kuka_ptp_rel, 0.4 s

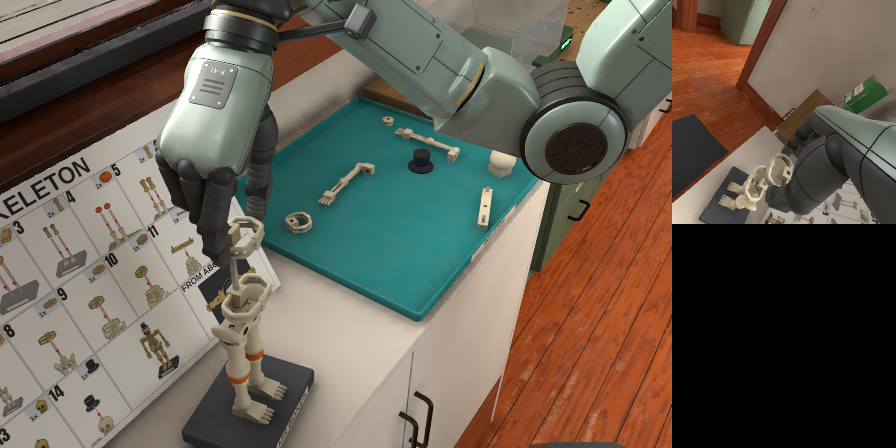R joints -26 24 104 36 -109 -53, 491 332 288, 1 -2 -100, -12 99 -2, 32, tips 19 21 149, 20 90 150, 8 54 76, -14 52 68. Torso joints 748. Camera 165 718 694, 38 -68 -63, -87 -49 0

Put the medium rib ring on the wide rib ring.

PTP_REL {A1 0.45, A2 1.12, A3 -3.39, A4 1.29, A5 -0.74, A6 0.88}
GRIP(16.9)
